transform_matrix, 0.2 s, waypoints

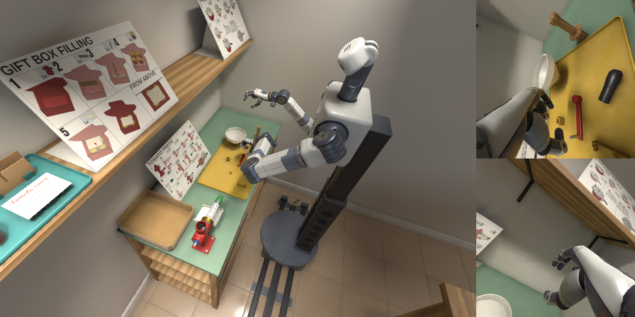R 535 -294 1137, 61 0 -79, 79 -5 61, 51, tips 15 14 124, 23 80 125, 6 80 125, -10 40 66, -21 39 60. L 469 -92 894, 36 31 -88, -64 76 1, 26, tips 17 -19 107, 16 -76 108, 6 -44 74, -10 -40 66, -21 -39 60. Base. Camera 196 903 1891, 21 -67 -72, -93 -36 6
right matrix: 0.038 0.791 0.611 0.535 0.999 -0.051 0.004 -0.294 0.034 0.610 -0.792 1.137; gripper: 0.051; thumb: 0.015 0.014 0.124; index: 0.023 0.080 0.125; middle: 0.006 0.080 0.125; ring: -0.010 0.040 0.066; little: -0.021 0.039 0.060
left matrix: -0.677 -0.645 0.356 0.469 -0.567 0.764 0.306 -0.092 -0.469 0.006 -0.883 0.894; gripper: 0.026; thumb: 0.017 -0.019 0.107; index: 0.016 -0.076 0.108; middle: 0.006 -0.044 0.074; ring: -0.010 -0.040 0.066; little: -0.021 -0.039 0.060
base: 0.000 0.000 0.000

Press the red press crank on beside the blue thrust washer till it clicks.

right matrix: 0.038 0.791 0.611 0.534 0.999 -0.050 0.002 -0.292 0.032 0.610 -0.792 1.137; gripper: 0.050; thumb: 0.014 0.014 0.124; index: 0.023 0.080 0.126
left matrix: -0.677 -0.644 0.356 0.469 -0.568 0.765 0.304 -0.091 -0.468 0.004 -0.884 0.895; index: 0.017 -0.076 0.108
base: -0.001 -0.036 0.000
